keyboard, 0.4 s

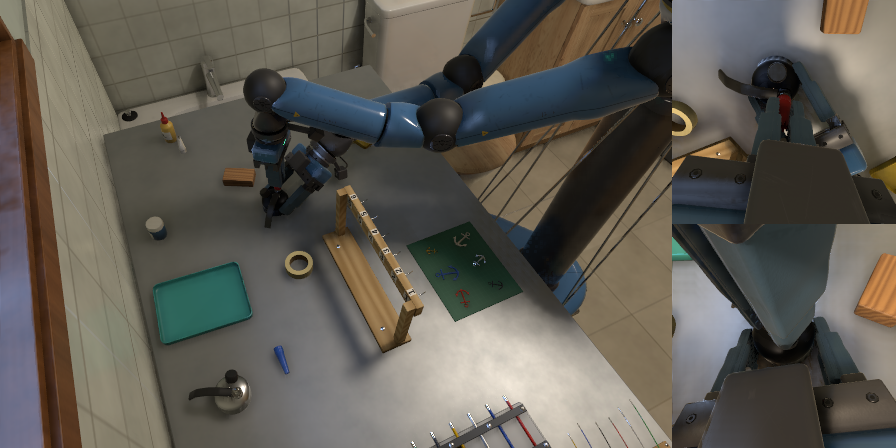R -114 811 665, -68 58 -46, -56 0 83, 59. L -114 748 671, 0 100 0, 21 0 98, 12. Base. Camera 831, 1 81 59, 100 -2 0

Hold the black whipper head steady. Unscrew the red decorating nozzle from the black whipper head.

R> x10 L> q47 x12
